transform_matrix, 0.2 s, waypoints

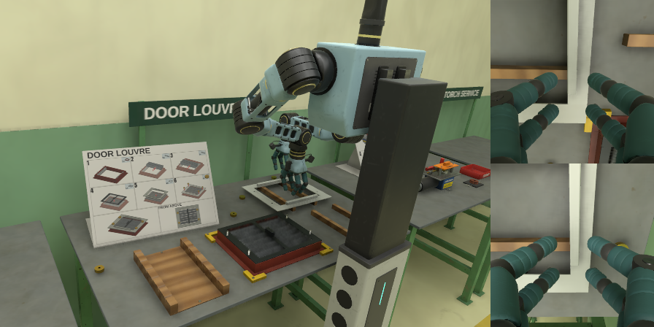R 512 -196 88, 0 2 -100, 100 -3 0, 28, tips 19 -22 131, 19 22 131, -19 22 131, -19 -22 131. L 326 -82 89, 0 -3 -100, -100 3 0, 28, tips 19 22 131, 19 -22 131, -19 -22 131, -19 22 132. Base. Camera -606 924 685, 73 -59 -35, -60 -79 9
right matrix: 0.035 0.999 0.001 0.512 0.999 -0.035 0.025 -0.196 0.025 0.000 -1.000 0.088; gripper: 0.028; thumb: 0.019 -0.022 0.131; index: 0.019 0.022 0.131; middle: -0.019 0.022 0.131; ring: -0.019 -0.022 0.131
left matrix: -0.035 -0.999 0.002 0.326 -0.999 0.035 -0.032 -0.082 0.032 -0.004 -0.999 0.089; gripper: 0.028; thumb: 0.019 0.022 0.131; index: 0.019 -0.022 0.131; middle: -0.019 -0.022 0.131; ring: -0.019 0.022 0.132
base: 0.000 0.000 0.000

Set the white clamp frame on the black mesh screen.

right matrix: 0.035 0.999 0.000 0.514 0.999 -0.035 0.026 -0.197 0.026 -0.001 -1.000 0.086; middle: -0.019 0.021 0.131; ring: -0.019 -0.021 0.131
left matrix: -0.034 -0.999 0.001 0.329 -0.999 0.034 -0.031 -0.084 0.031 -0.002 -1.000 0.088; ring: -0.019 0.023 0.132
